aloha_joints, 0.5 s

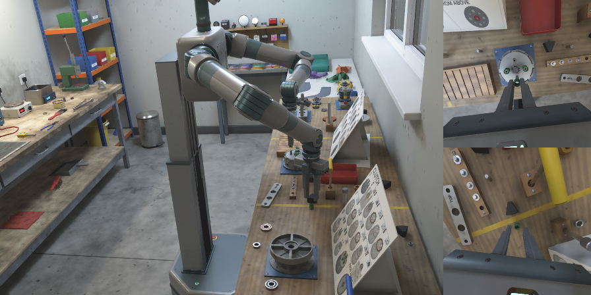R joints 82 55 -122 103 -105 54 -6, 518 -374 61, -1 1 -100, 87 -49 -1, 33. L joints 71 17 -100 117 66 -85 103, 420 1 136, 0 0 -100, 0 -100 0, 18. Torso joints 918. Base. Camera 543 -1889 953, -22 89 -40, 98 20 -10
[1.236, 0.295, -1.753, 2.050, 1.158, -1.484, 1.804, 0.14, 1.428, 0.954, -2.130, 1.790, -1.833, 0.936, -0.113, 0.25, 0.918, 0.000, 0.000, 0.000]

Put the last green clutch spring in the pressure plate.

[1.185, 0.301, -1.782, 2.013, 1.091, -1.445, 1.782, 0.06, 1.365, 0.919, -2.130, 1.736, -1.873, 0.896, -0.096, 0.25, 0.918, 0.000, 0.000, 0.000]
